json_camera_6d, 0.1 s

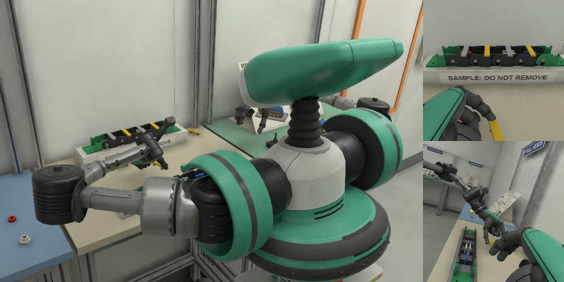R 133 -54 1300, -32 94 -12, -83 -33 -46, 69, tips 15 5 125, 23 89 125, 6 89 126, -10 40 66, -22 39 59. L -174 71 1231, 33 51 79, 78 33 -54, 32, tips 15 -15 124, 15 -79 125, 7 -44 64, -10 -41 57, -22 -41 51. Base. Camera 1562, 4 -89 -45
{"right": {"position": [0.133, -0.054, 1.300], "rotation": [0.468, 0.049, -0.882, -0.825, -0.333, -0.456], "gripper": 0.069, "thumb": [0.015, 0.005, 0.125], "index": [0.023, 0.089, 0.125], "middle": [0.006, 0.089, 0.126], "ring": [-0.010, 0.040, 0.066], "little": [-0.022, 0.039, 0.059]}, "left": {"position": [-0.174, 0.071, 1.231], "rotation": [0.535, -0.793, 0.291, 0.778, 0.329, -0.535], "gripper": 0.032, "thumb": [0.015, -0.015, 0.124], "index": [0.015, -0.079, 0.125], "middle": [0.007, -0.044, 0.064], "ring": [-0.010, -0.041, 0.057], "little": [-0.022, -0.041, 0.051]}, "base": [0.000, 0.000, 0.000]}

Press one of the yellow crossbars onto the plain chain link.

{"right": {"position": [0.133, -0.054, 1.299], "rotation": [0.468, 0.050, -0.882, -0.825, -0.333, -0.456], "gripper": 0.069, "thumb": [0.015, 0.004, 0.125], "index": [0.023, 0.088, 0.125], "middle": [0.006, 0.088, 0.126], "ring": [-0.010, 0.040, 0.066], "little": [-0.021, 0.039, 0.059]}, "left": {"position": [-0.155, 0.072, 1.186], "rotation": [0.664, -0.706, 0.248, 0.676, 0.424, -0.603], "gripper": 0.017, "thumb": [0.016, -0.024, 0.123], "index": [0.016, -0.071, 0.125], "middle": [0.007, -0.044, 0.063], "ring": [-0.010, -0.041, 0.057], "little": [-0.021, -0.041, 0.052]}, "base": [0.000, 0.000, 0.000]}
